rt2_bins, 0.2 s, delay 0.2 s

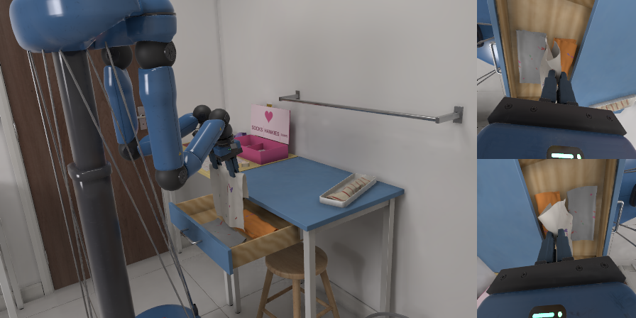R 384 -66 953, 20 0 -98, -98 -1 -20, 9. L 383 73 953, 20 0 -98, 98 1 20, 9. Base. Camera -299 -1306 1431, 47 83 -29, 86 -51 -7

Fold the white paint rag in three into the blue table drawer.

0 128 128 127 128 128 128 234 128 128 127 128 128 128 236 128 128 128
